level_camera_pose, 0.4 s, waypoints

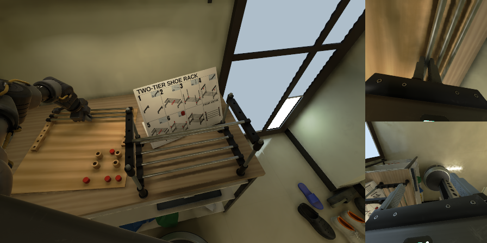R 482 309 154, 0 100 0, 34 0 -94, 110. L -515 667 597, -1 96 29, -6 -29 95, 10. Head 13 49. Camera 703, 0 76 65, 100 0 0
R621577289500600500534500406110 L371667399499596529494471595010 E500500

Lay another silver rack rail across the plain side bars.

L380630399497596529491471595000
